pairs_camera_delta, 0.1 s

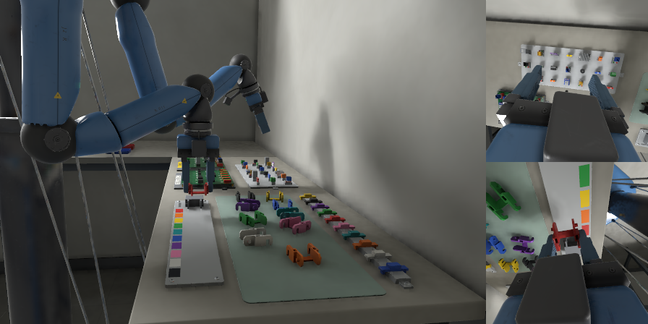R -107 58 874, -2 99 16, -98 1 -18, 46. L 73 -129 1308, 36 87 33, 7 33 -94, 94. Base. Camera 278, 2 -98 -17

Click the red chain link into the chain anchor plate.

R: position x=-9 y=+6 z=+21 rotation rx=+0.4 ry=+1.9 rz=+0.5 grip=-10 | L: position x=+0 y=+0 z=+0 | base forward=+0 left=+0 turn_left=+0.0
